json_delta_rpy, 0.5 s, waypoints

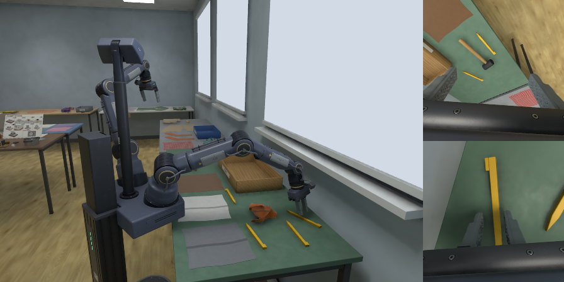R 584 -579 46, 9 -26 -96, -99 9 -12, 30. L 363 419 530, 26 8 -96, -30 95 0, 110. Base. Camera -511 -1096 688, 66 71 -25, 73 -68 0

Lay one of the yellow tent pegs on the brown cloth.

{"right": {"position": {"x": 1.2, "y": 1.2, "z": -6.3}, "rotation": {"roll": -0.1, "pitch": 0.1, "yaw": -0.2}}, "left": {"position": {"x": 0.3, "y": -0.5, "z": 0.0}, "rotation": {"roll": -0.1, "pitch": -0.1, "yaw": 0.0}}, "base": {"forward": 0.1, "left": 0.0, "turn_left": 0.0}}
